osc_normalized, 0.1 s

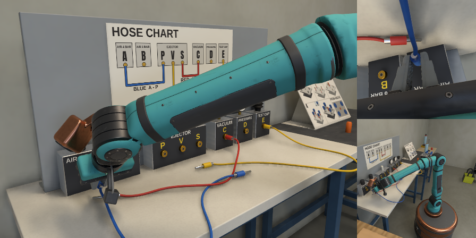R 664 414 58, 70 -8 -71, 10 99 -1, 15. Camera 50 640 350, 77 -59 -22, -61 -79 -2

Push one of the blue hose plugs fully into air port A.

[0.007, 0.003, -0.006, -0.006, 0.003, 0.007, 1.00]
